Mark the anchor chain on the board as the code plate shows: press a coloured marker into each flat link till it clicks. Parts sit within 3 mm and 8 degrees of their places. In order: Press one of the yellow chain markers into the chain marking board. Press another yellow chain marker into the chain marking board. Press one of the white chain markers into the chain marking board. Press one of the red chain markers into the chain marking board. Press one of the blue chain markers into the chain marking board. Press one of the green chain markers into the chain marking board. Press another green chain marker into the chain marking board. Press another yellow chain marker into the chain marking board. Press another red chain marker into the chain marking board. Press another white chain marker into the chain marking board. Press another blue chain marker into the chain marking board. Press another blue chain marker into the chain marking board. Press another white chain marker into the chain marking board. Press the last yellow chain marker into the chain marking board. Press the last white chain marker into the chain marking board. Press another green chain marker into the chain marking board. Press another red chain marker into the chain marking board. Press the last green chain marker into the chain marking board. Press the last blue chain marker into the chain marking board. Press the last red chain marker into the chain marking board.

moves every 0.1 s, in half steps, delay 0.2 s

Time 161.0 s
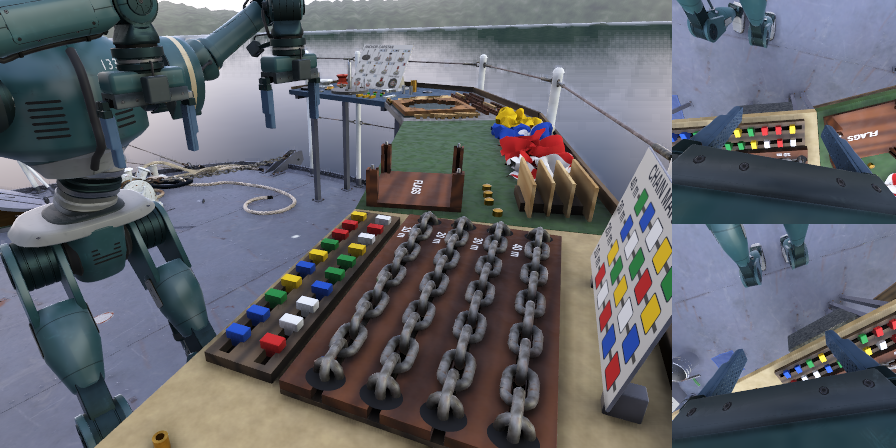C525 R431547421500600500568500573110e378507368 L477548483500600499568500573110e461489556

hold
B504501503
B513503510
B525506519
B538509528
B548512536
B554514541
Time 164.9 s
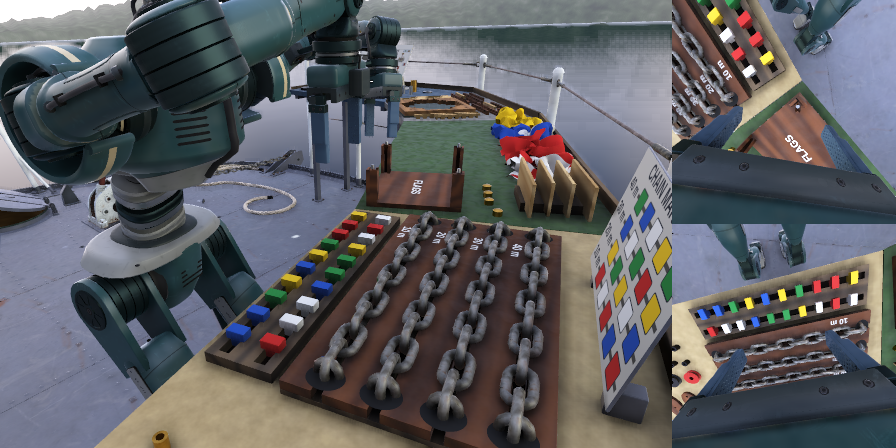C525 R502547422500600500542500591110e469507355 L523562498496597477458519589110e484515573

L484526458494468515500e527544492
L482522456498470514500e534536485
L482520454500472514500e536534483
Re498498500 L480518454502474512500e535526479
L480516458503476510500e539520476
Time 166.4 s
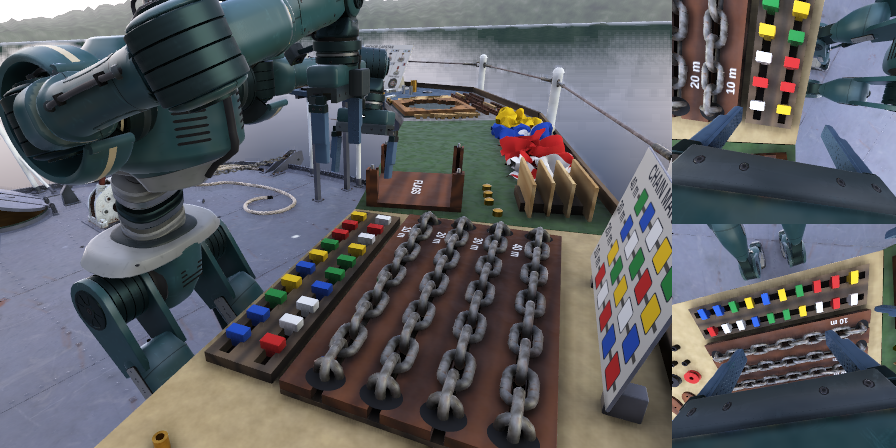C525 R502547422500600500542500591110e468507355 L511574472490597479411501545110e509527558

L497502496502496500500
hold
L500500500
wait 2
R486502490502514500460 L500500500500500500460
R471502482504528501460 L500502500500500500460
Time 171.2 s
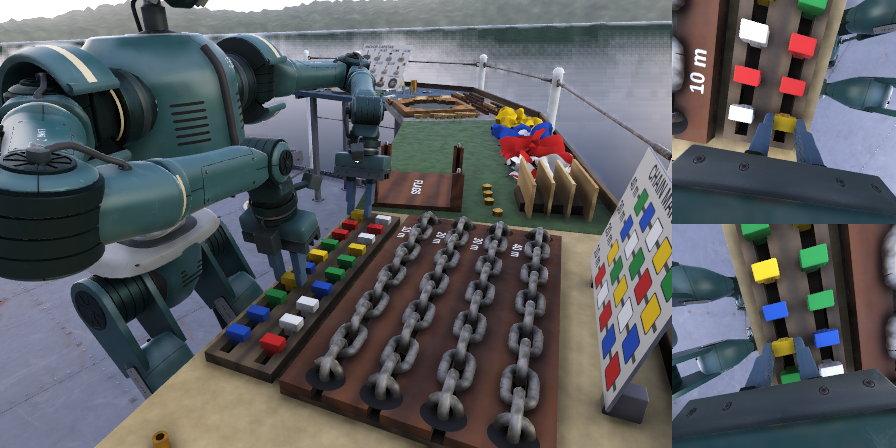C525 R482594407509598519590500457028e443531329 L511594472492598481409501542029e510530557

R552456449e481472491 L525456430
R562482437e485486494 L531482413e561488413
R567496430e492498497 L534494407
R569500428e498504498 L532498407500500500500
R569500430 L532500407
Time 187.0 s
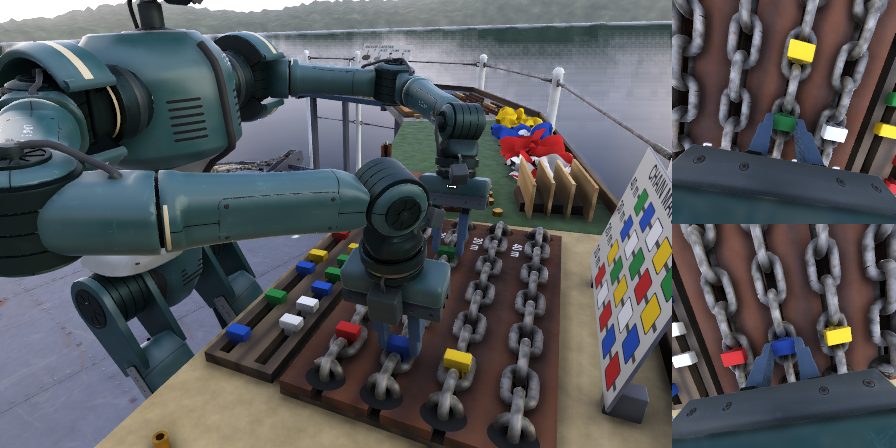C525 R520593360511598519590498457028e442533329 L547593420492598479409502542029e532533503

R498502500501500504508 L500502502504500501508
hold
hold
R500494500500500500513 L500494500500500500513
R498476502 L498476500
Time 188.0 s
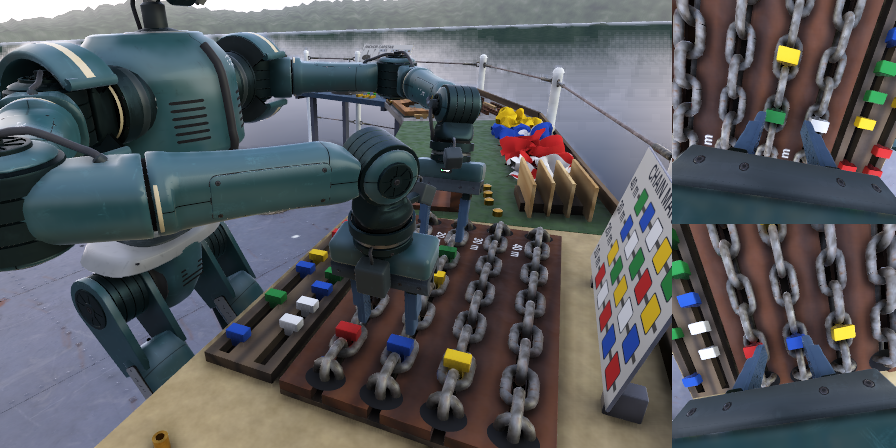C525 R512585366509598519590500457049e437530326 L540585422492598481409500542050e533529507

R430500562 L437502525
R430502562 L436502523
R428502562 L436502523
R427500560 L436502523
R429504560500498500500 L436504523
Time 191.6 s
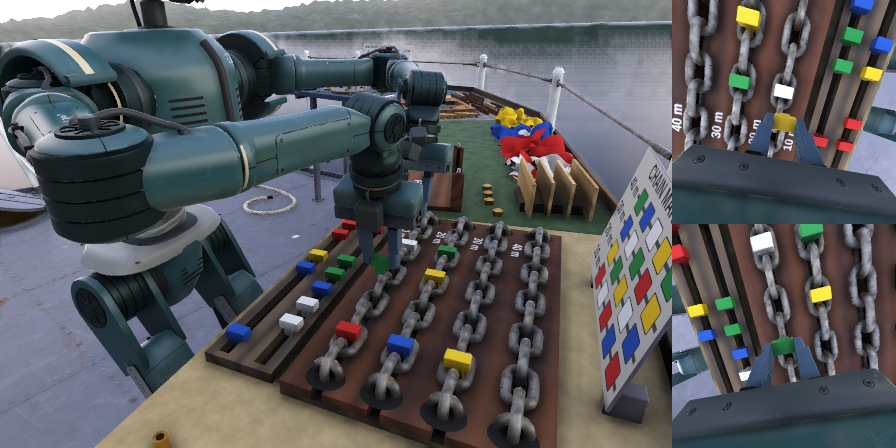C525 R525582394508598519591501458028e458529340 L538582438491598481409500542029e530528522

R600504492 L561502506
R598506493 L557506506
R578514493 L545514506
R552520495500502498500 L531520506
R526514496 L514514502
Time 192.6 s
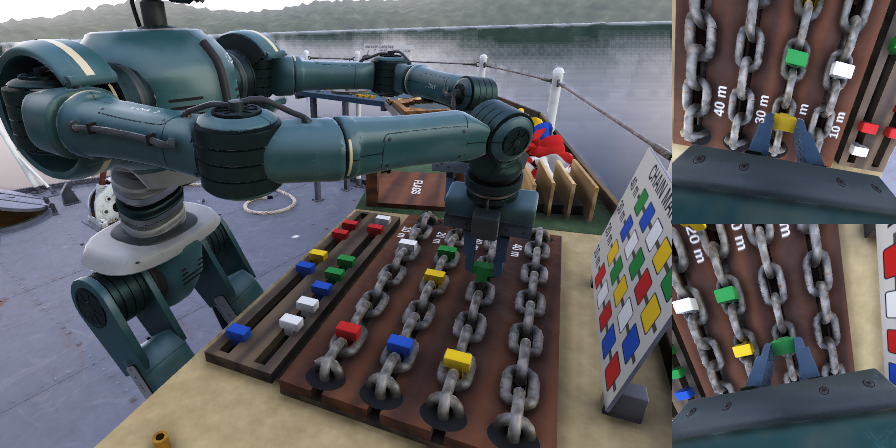C525 R554585393509598519591500457028e476531362 L556585440491598481409500542029e531530519

R498528498 L500526502
R498532498 L500530500
R500526500 L500526500
R500522500 L500522500
R500518500 L500518500
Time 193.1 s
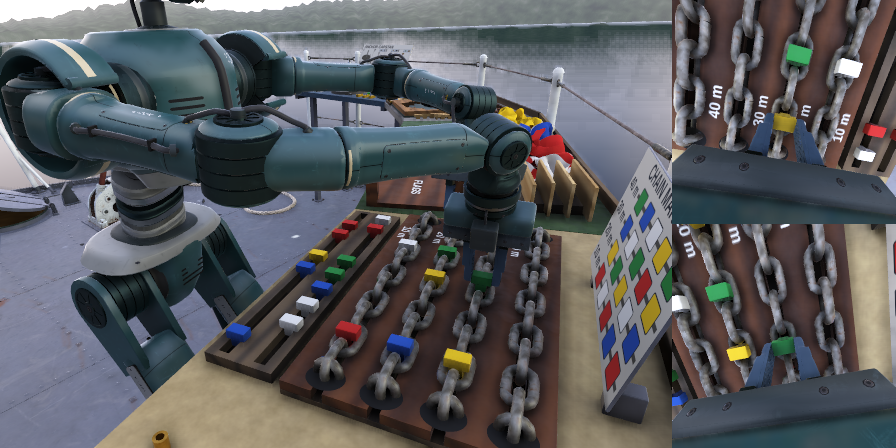C525 R554590393509598519591500458028e476534362 L556590440491598481409500542029e531532519

R500522498 L500518500
R500532500 L500528500
R500544500 L500538502
R498554500 L500546502
L498546502
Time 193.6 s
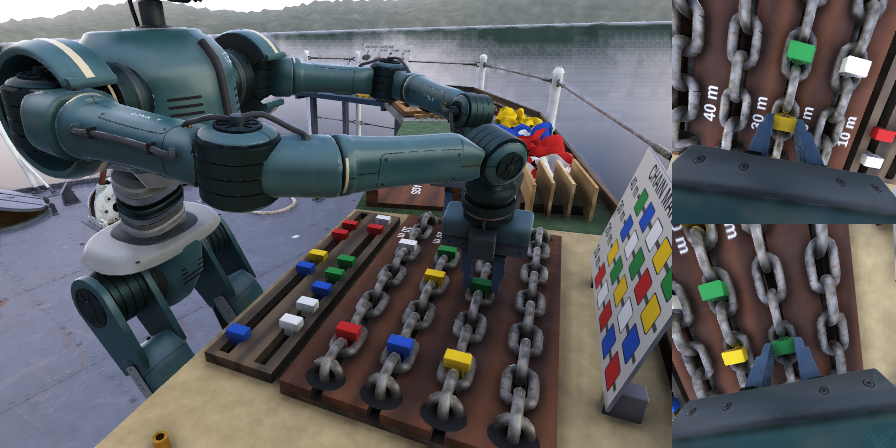C525 R554592393511598519590498457028e476535363 L556592440493598480409502542029e530534519

R500554498
hold
hold
R498528498 L498524502
R498508500499500506510 L498506502503502504510
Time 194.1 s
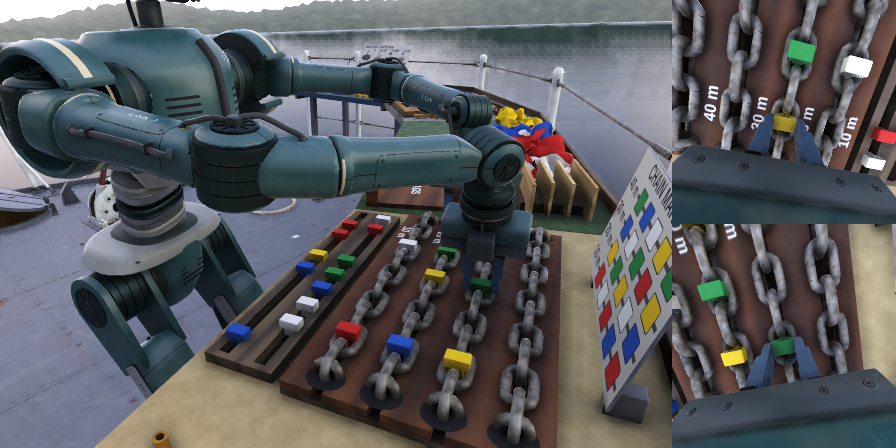C525 R554592393512597520590498457028e476535363 L556593440493598480409502542029e530534519

R498502500499500504508 L498502502503500504508
hold
L500496498
R498494500500498502513 L500492500500502500513
R494474499 L496474503
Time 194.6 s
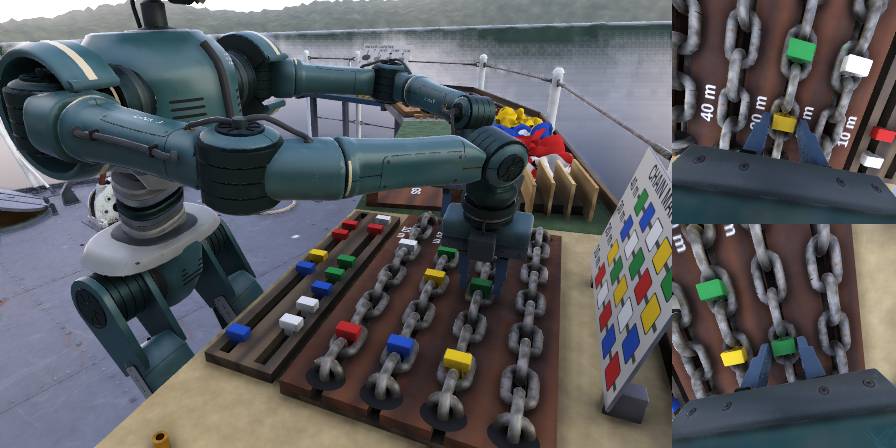C525 R553592393509598519591500458038e475535362 L556593440491598481409500542037e530534519

R482454498500500500500 L485454506
R449458499 L460460518
R415478497 L437478529
R398490496 L424490535
R393496498 L420496535
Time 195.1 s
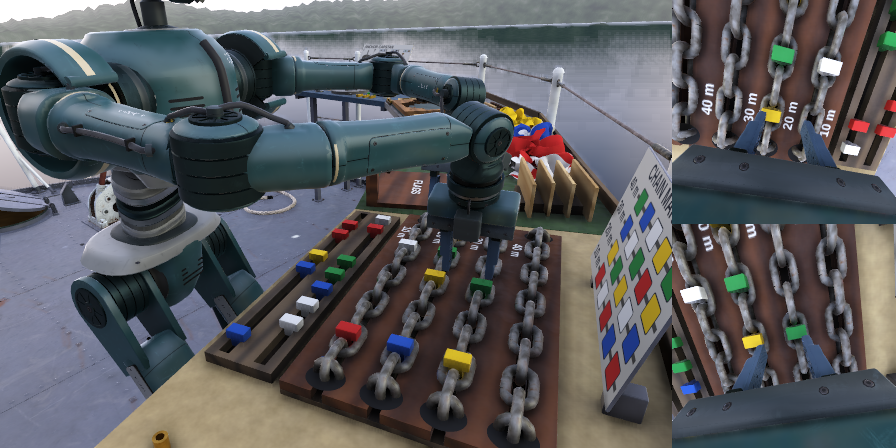C525 R543584392509598519591500458049e468531351 L547585444491598481410500543050e529530525

R393500498 L418502535
R393502498 L418502535
R393502498 L420500535e481494541
R393502498 L420500535e481494539
R393504498 L418504537e481496535
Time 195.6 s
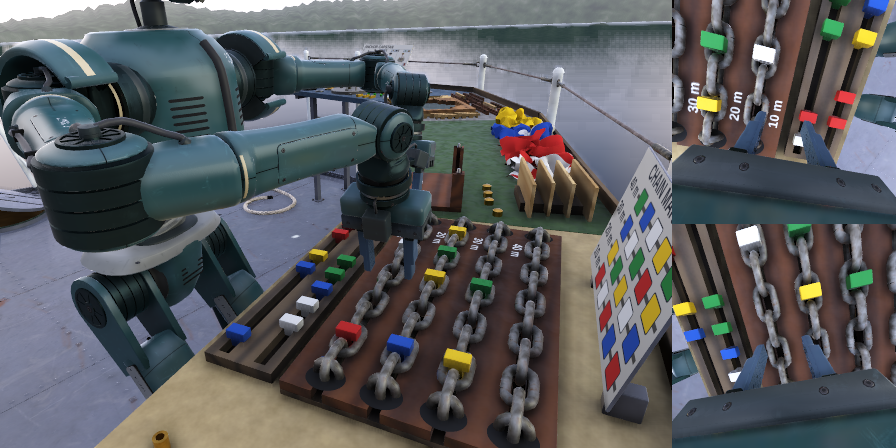C525 R514584391509598519591500458049e449531333 L525584453492598481410500543050e523530538

R397508498 L422508535
R419520499 L439518526
R445532499 L460528518
R474526500e481504495 L481522509
R492508501500500500500
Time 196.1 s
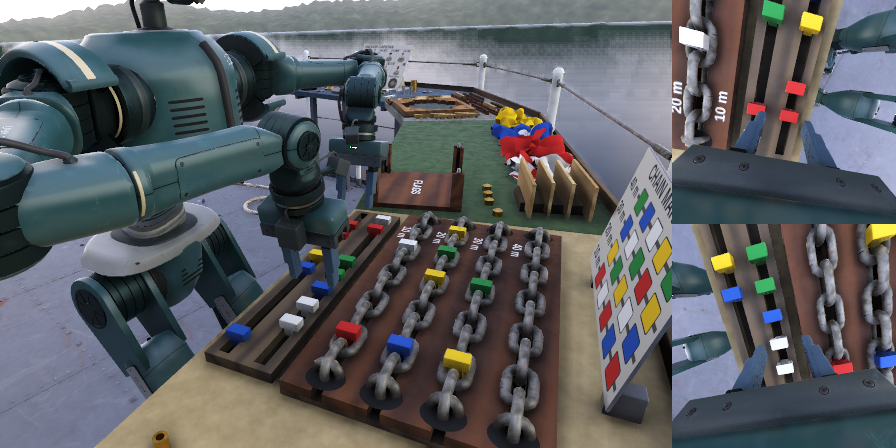C525 R490588390509598519591500458049e432533325 L506588461491598481410500543050e519531546

hold
R500502500 L500500500
hold
L500500500
R500510500e500512500 L500510500e500514502
R500530500 L500530500e500518502
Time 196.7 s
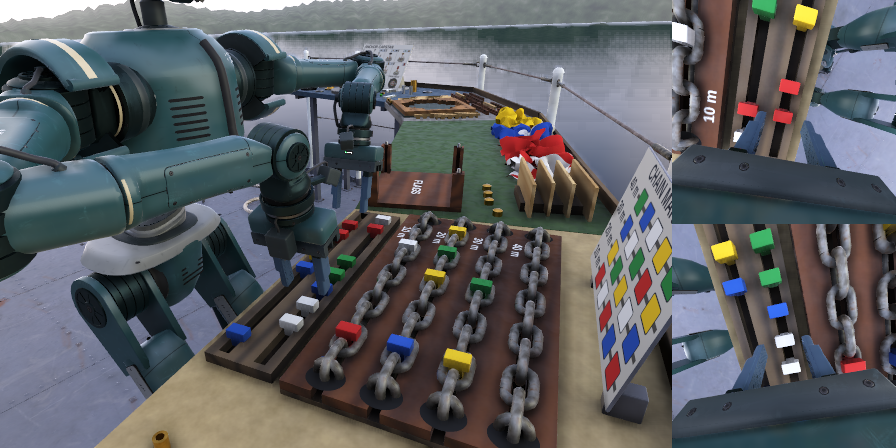C525 R489589390509598519591500458049e432532324 L505589461491598481410500543050e519531546

R500538500 L500540502e498520502
R500534500 L500536500e500514498
R500526500500500500466 L500526500500500500466
R500516500 L500514500
hold
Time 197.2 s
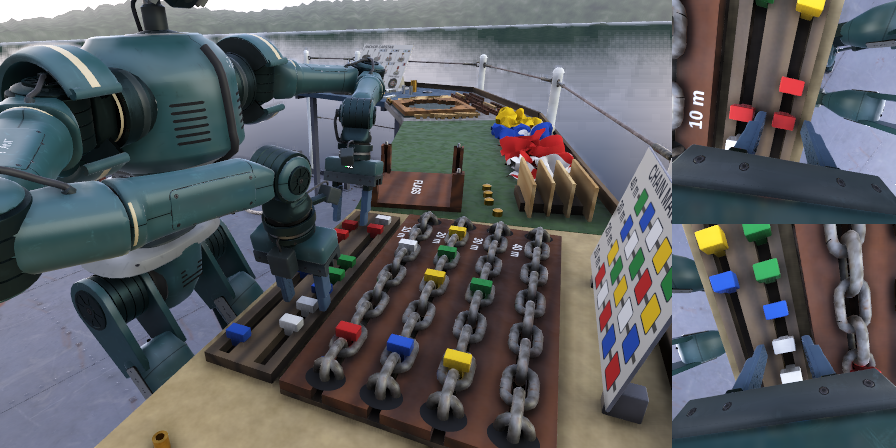C525 R489597390509598519591500458049e432537325 L506597461491598482410500543045e519535546

hold
hold
hold
R500490500 L500490500
R500466500 L500466500
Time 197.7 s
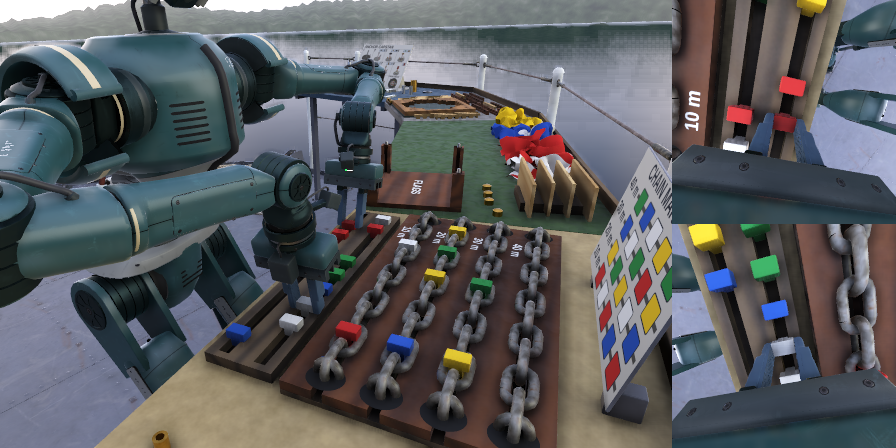C525 R489598390509598519591500458028e432537325 L506598461491598482410500543029e519535545

R510446497 L508446497
R527434492 L523434491
R551440487 L544440482
R574464480 L563464473
R588486476 L574486468
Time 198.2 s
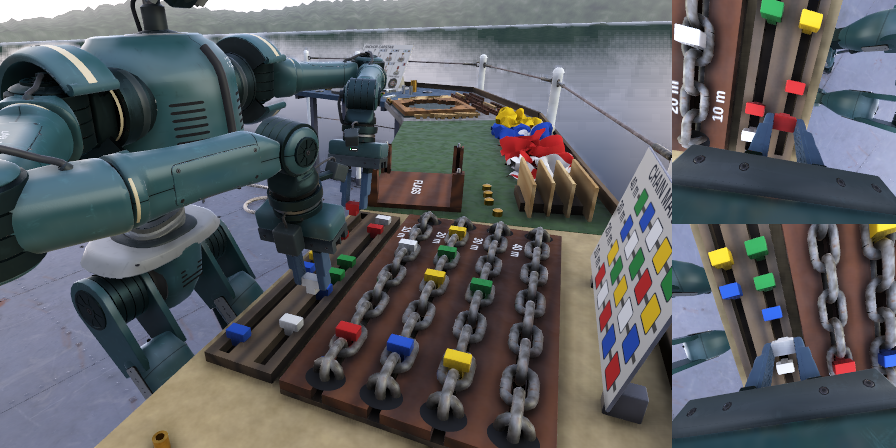C525 R495584388509598519591500458028e435532325 L511584459491598482410500543029e520530544

R592496475 L578496465
R592502475 L578502467e519496463
R592504475e555494531 L578504467
R580508479e551496531 L569508470
R560516484 L550518479
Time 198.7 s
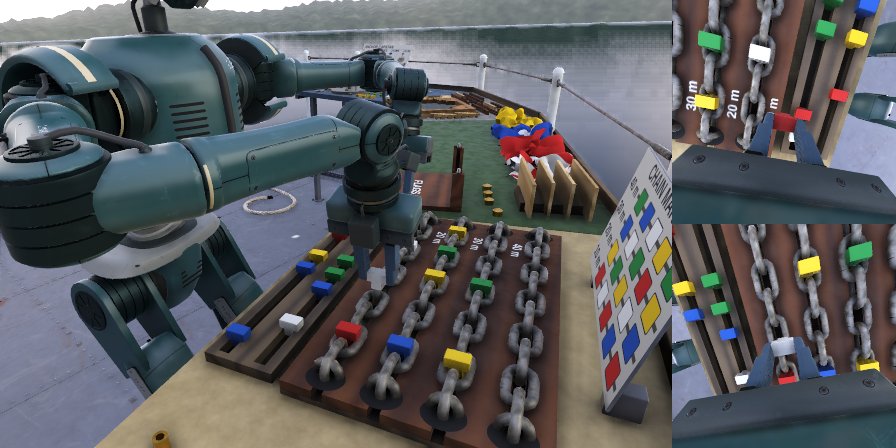C525 R520582382508598520591501458028e450531333 L532582450490598482410499543029e525529535

R537518489 L531518488
R516510496 L513508494
L502502498
hold
hold
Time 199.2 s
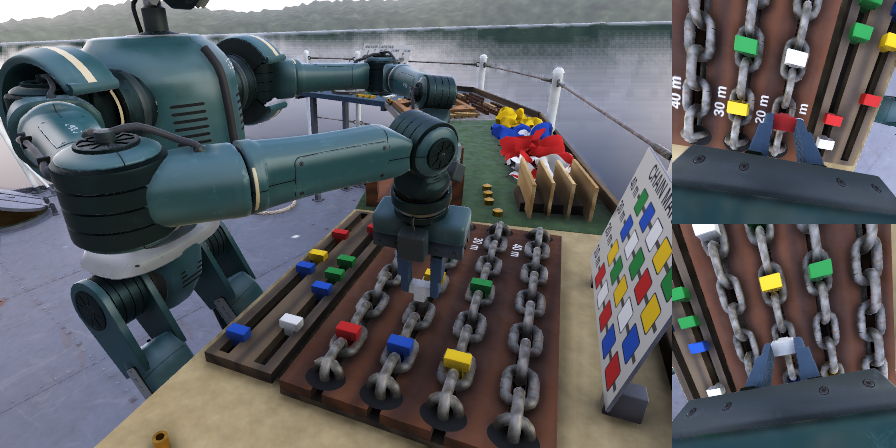C525 R529585380509598519591500458028e455532337 L540585447491598481410500543029e527531530

R498514500 L500514500
R498528502 L500528502
R500532502 L500532502
R500526502 L500526500
R498522500 L500522500
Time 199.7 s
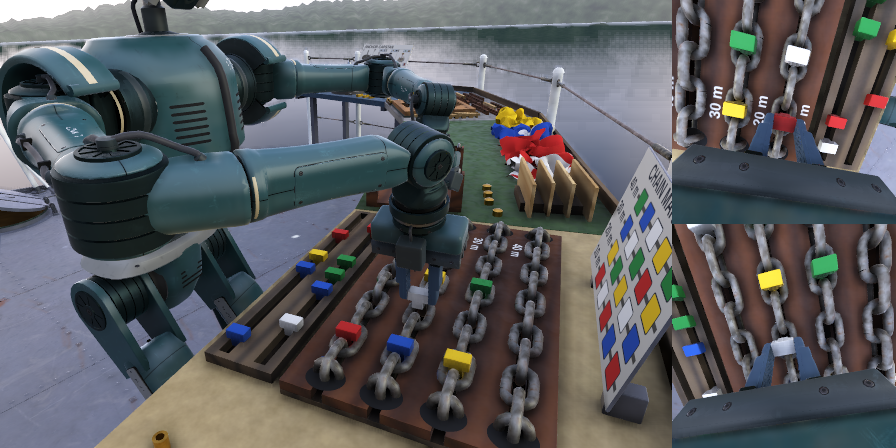C525 R529590380509598519591500458028e455534337 L540590448491598481410500543029e527533531

R500518500 L500518500
R500520500 L500516500
R498524502 L498524500
R498534502 L498534500
R498542502 L498540500
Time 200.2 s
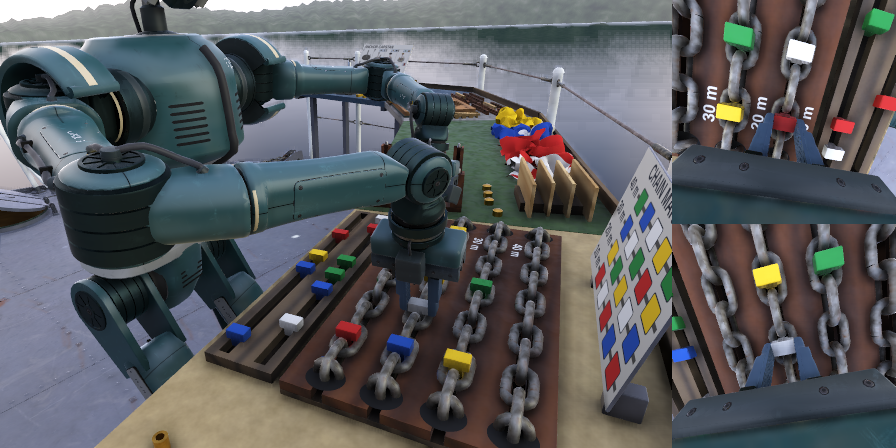C525 R529593380510598519591499458028e455536337 L540593447492598481410501543029e527534530

R498542502 L498540500
hold
hold
R498522500 L498522500
R498506500501500506510 L500506500502500502510
R498502500501500504508 L500502502502500502508
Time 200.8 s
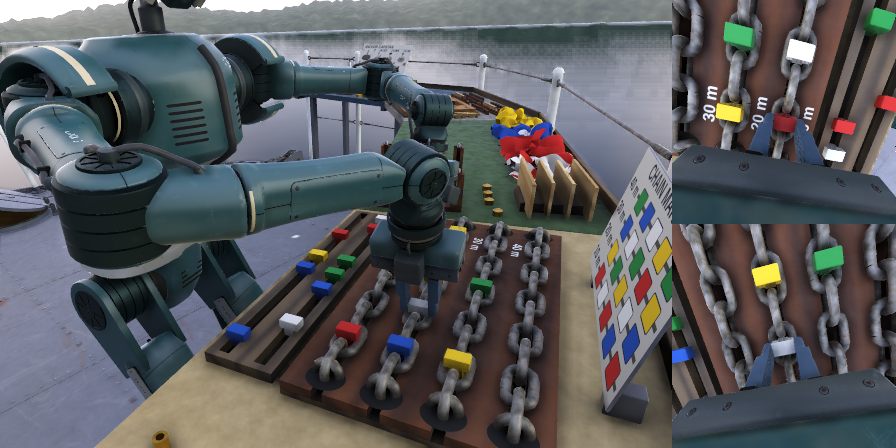C525 R529593380511598519591498458028e455536337 L540593447492598481410501543029e527534530

L500500500
hold
R500494498500500500513 L498494500498500500513
R496474499 L496474499
R484454498 L487454492
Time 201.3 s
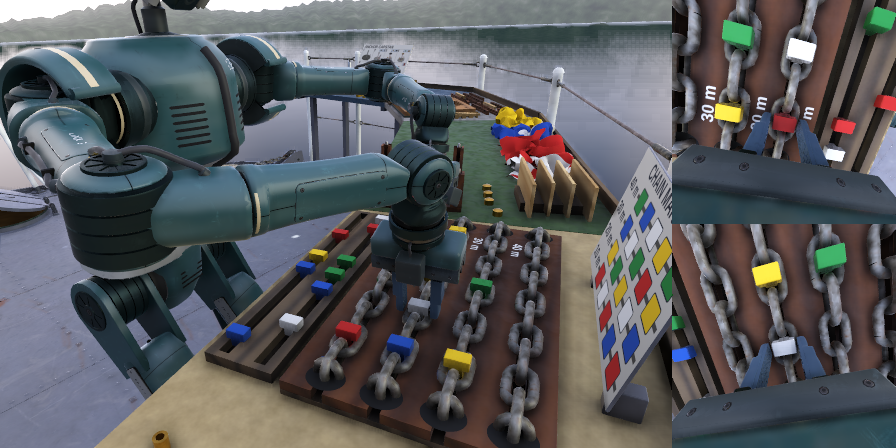C525 R528593380509598519591500458036e455536337 L540593447491598481410500543037e527534531

R449456497 L456458476
R416472493 L426476462
R400488491 L411488454e513490462
R396498492 L409496452e514492452
R396502492 L409502454e514498444
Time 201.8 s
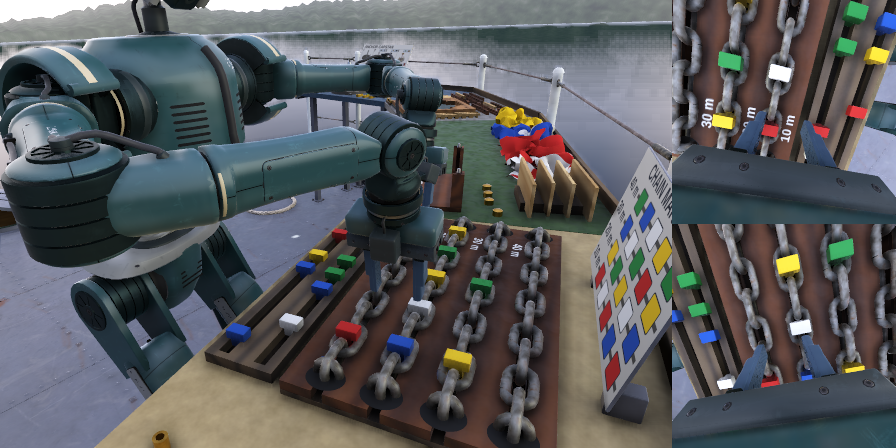C525 R515584379509598519591500458049e442532329 L528584441491598481410500543050e529531525

R396502492e409500470 L409502454500500500500
R394500492 L409500454
R396498494 L411498452
R396506494 L411506454
R402510493 L415508455
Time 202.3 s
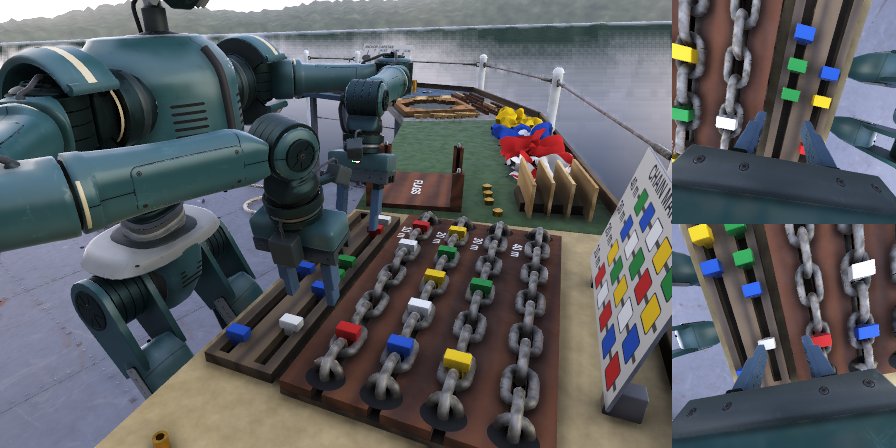C525 R486584376509598519591500458049e417531321 L503584427491598481409500543050e533530506

R425520494 L433518465
R451528497 L457526478
R478520499 L481520491
hold
hold
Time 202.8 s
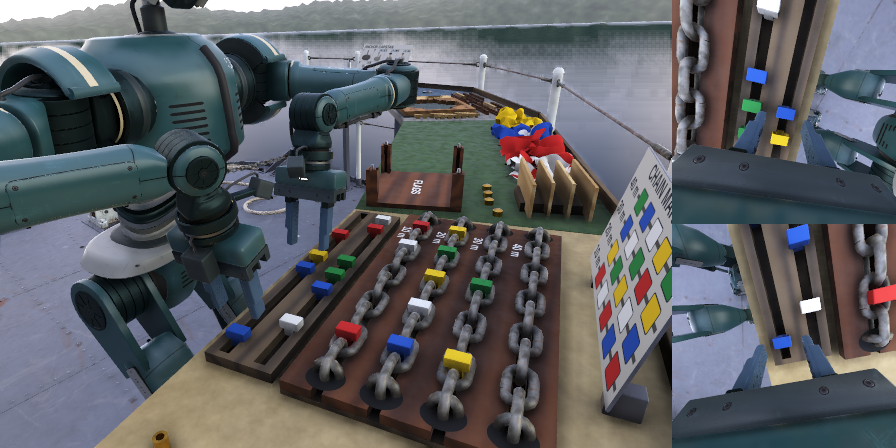C525 R466589374509598519591500458049e398531321 L485589418491598481410500543050e532533490

R500500500
R500504500 L500502500
R500520500 L500520500
R500538500 L500538502
R500540498 L500540502
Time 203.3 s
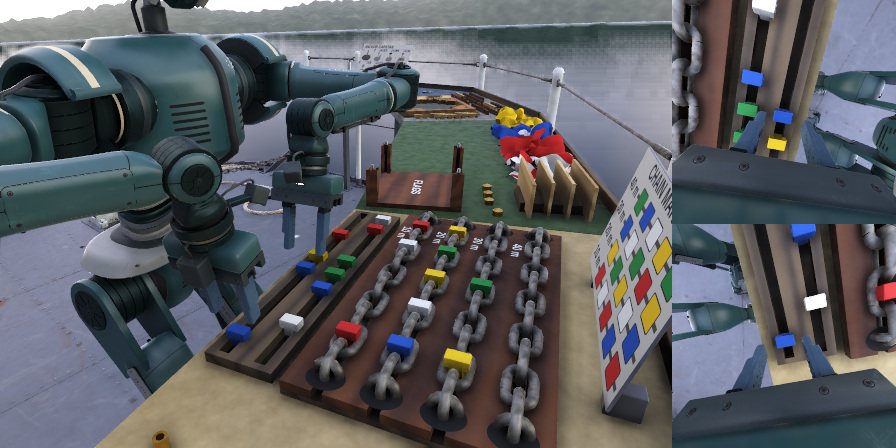C525 R466592374509598519591500458049e399532321 L485592418491598481409500543050e532534490

R500530498500500500466 L502532500500500500466
R500518500 L502518500
L500508500
hold
R500500500
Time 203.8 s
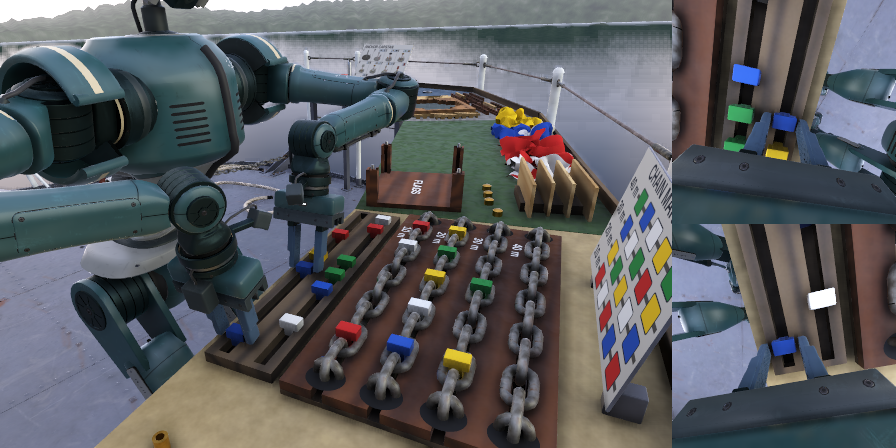C525 R466598374508598519591501458031e399534321 L485598418491598481410500543030e531538491

hold
R500496500 L500498500
R500476500 L500476500
R502450500 L504450499
R512436502 L523434503
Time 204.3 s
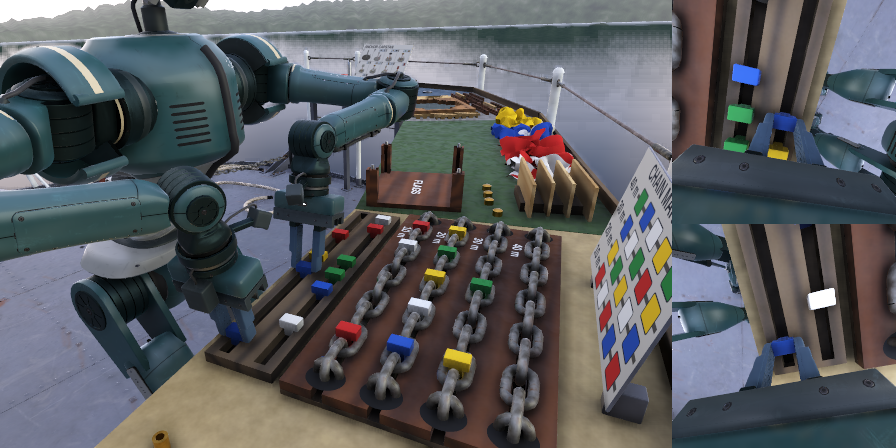C525 R466596374509598519591500458028e399534321 L485596418491598481410500543029e531537491

R525436507e532478496 L545432508
R540456511 L572456512
R548480514 L591480514
R554496513 L597494513
R554500513 L597500513
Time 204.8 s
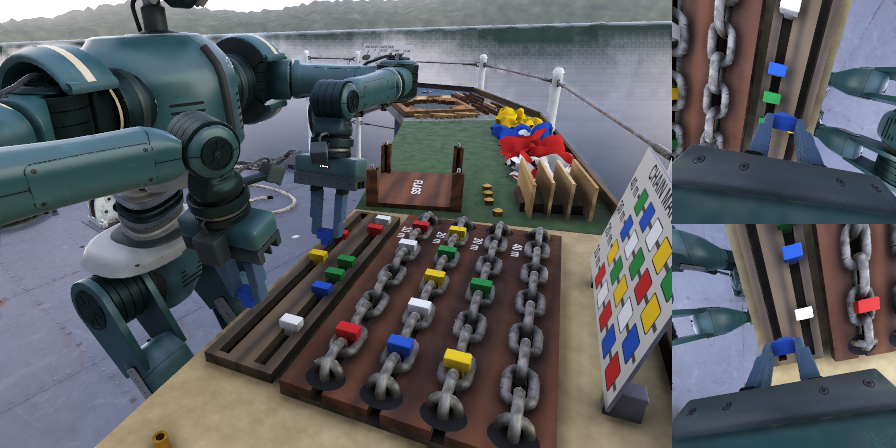C525 R476582377508598519591501458028e409530320 L503582421491598481410500543029e533530501

R552500513 L597502515
R553500515 L597502515
R553502515 L597500515
R552502513 L597500515
R552500513 L597500513
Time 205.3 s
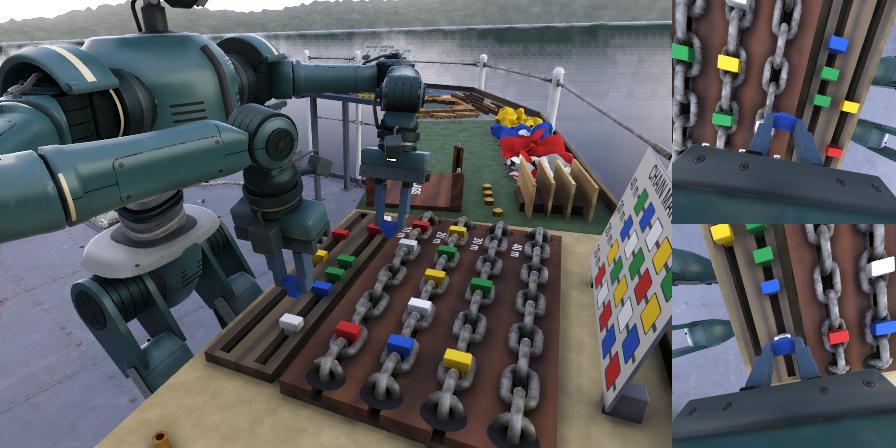C525 R489582381508598519591501458028e425531322 L527582425491598481410500543029e532531511

R553500515 L597500513
R554500515 L597502515
R554500513 L597502515
R552502513 L597502513
R550504513 L590504512
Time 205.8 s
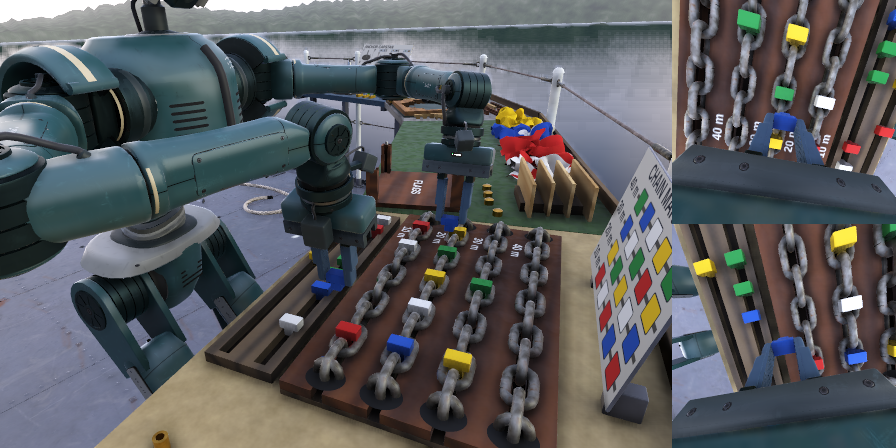C525 R505582385508598519591501458028e439532327 L557582430491598481410500543029e532531510

R540512511 L572512510
R527518506 L549518507
R512512502 L525514505
R502504502
hold
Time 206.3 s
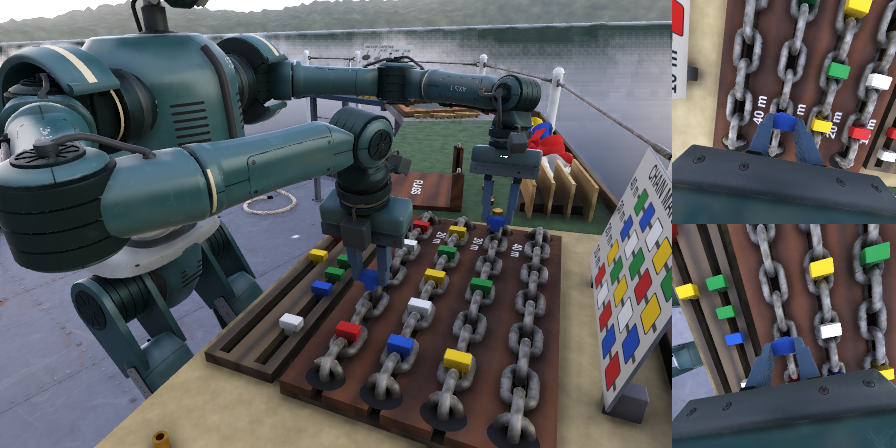C525 R513585387508598519591501458028e447533332 L572585433491598481410500543029e533532504

R500500500
R500502500 L500502500
R500514500 L502514500
R498528502e500502500 L500526500
R498530502e500506500 L500530500e500506498
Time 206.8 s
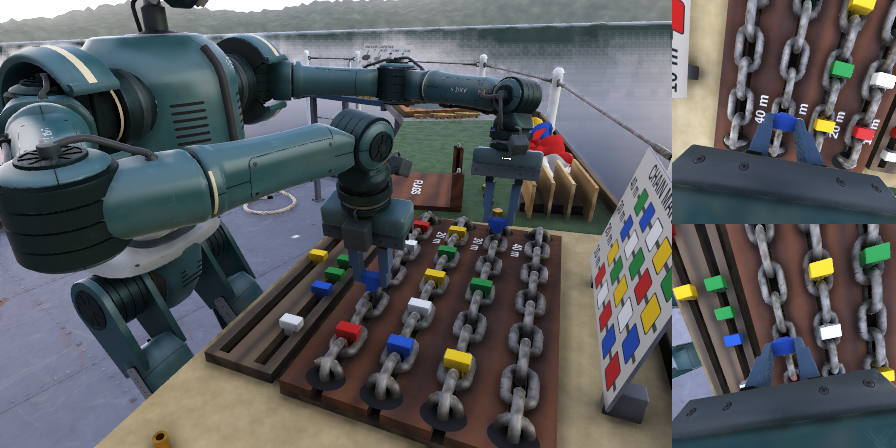C525 R513587388508598519591500458028e447534332 L572586433491598481410500543029e533533504

R500526500 L500526500
R500520500 L500520500
R500516500 L500518500
R498520500 L500520500
R498524502 L498528500
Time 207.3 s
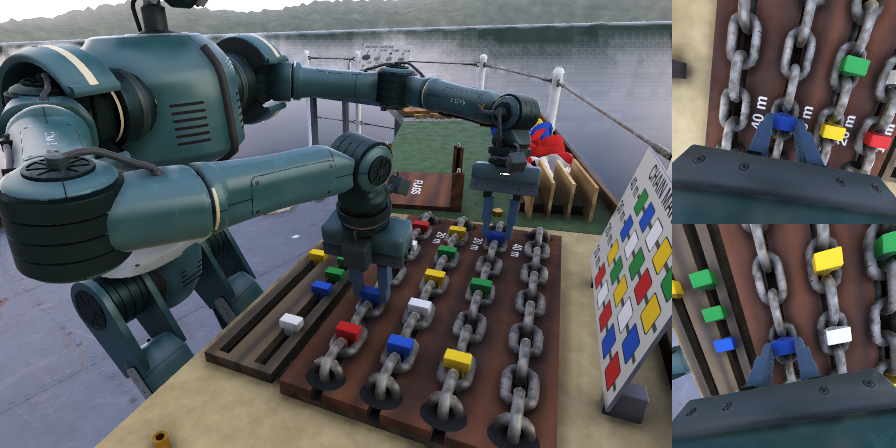C525 R513593388509598519591500458028e447536332 L572593433492598481409501542029e532535504

R498534502 L498538502
R498542502 L498548502
R498542502 L498548500
L498548500
hold
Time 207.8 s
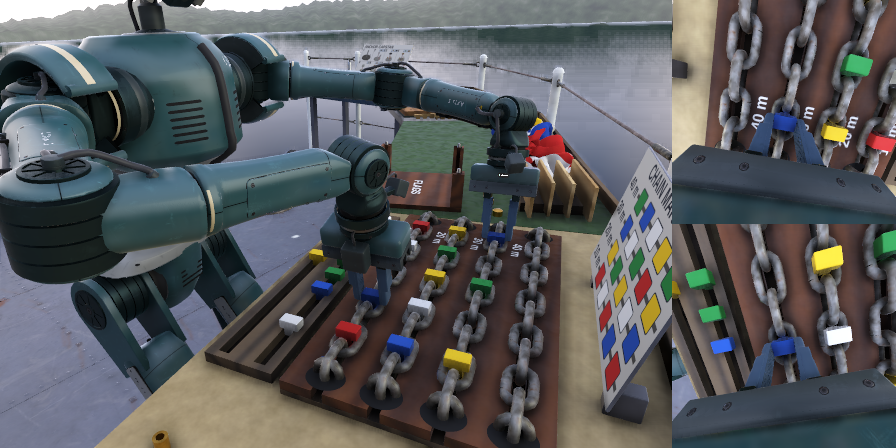C525 R513593387511598519590498457028e447536332 L572593433493598479409502542029e532535504

hold
R498522500 L498526502505500503500
R498506500501500504510 L500506502505500503510
R498502500501500504508 L500502502502500502508
hold
L498496500500500500500
